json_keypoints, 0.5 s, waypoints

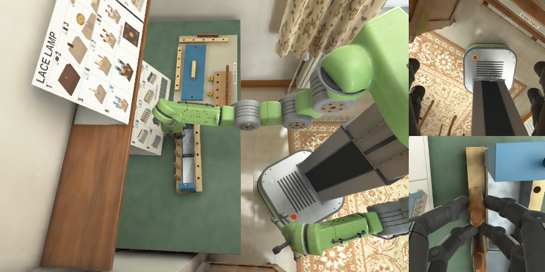R 563 -478 88, 1 0 -100, -90 43 -1, 13, tips 18 -15 147, 18 15 146, -18 8 147, -18 -6 147. L 374 118 176, 0 0 -100, 0 -100 0, 126, tips 18 74 147, 18 -74 147, -18 -74 147, -18 74 147. Base. Camera 559 -8 1213, -9 -33 -94, -88 46 -8
{"right": {"points": [562.1, -477.6, 208.4, 577.9, -484.9, 88.5, 547.8, -470.4, 88.3], "thumb": [18.4, -14.5, 146.9], "index": [18.4, 14.8, 146.4], "middle": [-18.4, 8.0, 146.8], "ring": [-18.4, -5.8, 146.8]}, "left": {"points": [373.9, 118.5, 296.5, 373.5, 45.4, 176.5, 373.6, 191.5, 176.5], "thumb": [18.4, 74.0, 146.6], "index": [18.4, -74.1, 146.5], "middle": [-18.4, -74.1, 146.5], "ring": [-18.4, 74.1, 146.5]}, "base": [0.0, 0.0, 0.000]}

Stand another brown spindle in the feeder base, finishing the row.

{"right": {"points": [562.5, -478.4, 209.5, 581.1, -486.7, 89.5, 544.2, -469.0, 89.5], "thumb": [18.4, -17.8, 147.2], "index": [18.4, 18.3, 146.7], "middle": [-18.4, 13.0, 147.0], "ring": [-18.4, -10.8, 147.1]}, "left": {"points": [373.6, 118.6, 295.9, 373.2, 45.5, 175.8, 373.1, 191.6, 175.9]}, "base": [0.0, 0.3, 0.000]}
